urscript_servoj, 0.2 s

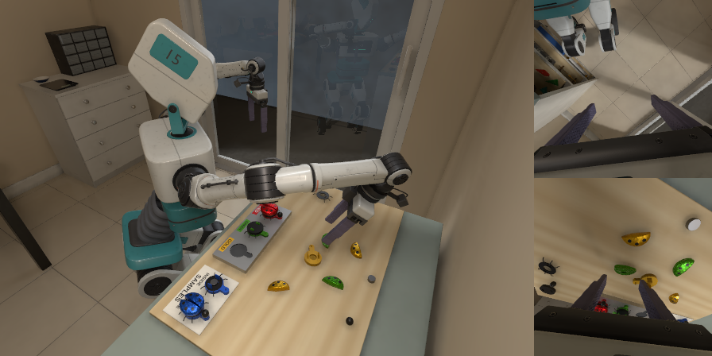R joints -30 128 15 61 -38 114 29, 361 -490 67, -36 31 -88, -65 -76 0, 75. L joints 126 40 -99 93 -62 103 -126, 440 201 89, 0 0 -100, 0 100 0, 128. Torso joints 103. Base. Camera -49 -956 672, 34 74 -58, 91 -42 -1
servoj([-0.5284, 2.2380, 0.2587, 1.0644, -0.6680, 1.9904, 0.5134]) # right
rq_move(107) # right
servoj([2.2021, 0.6964, -1.7355, 1.6206, -1.0749, 1.7907, -2.2021]) # left
rq_move(0) # left
set_torso([0.103])
set_base([0.000, 0.000, 0.0000])

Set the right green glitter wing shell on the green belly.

servoj([-0.6071, 2.2431, 0.2701, 1.0062, -0.6423, 2.0098, 0.4757]) # right
set_base([0.000, 0.000, -0.0003])
